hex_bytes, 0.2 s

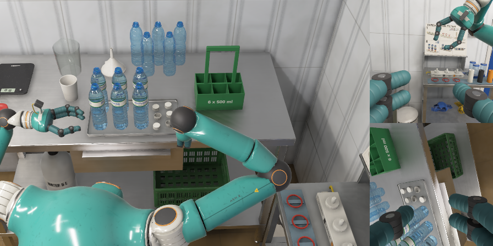R 36 1068 1021, 7 81 59, -17 59 -79, 36, tips 0 -27 146, 12 26 147, -12 26 147. L -325 1083 1071, 100 -1 -2, -2 0 -100, 44, tips 0 31 145, 12 -30 147, -12 -30 147. Base. Camera 1384, 2 71 70, 100 -3 0

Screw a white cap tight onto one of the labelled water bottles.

800800800800800800B4C800800800800800800800800800800800800800800800A71800800800800800800800800800987785893
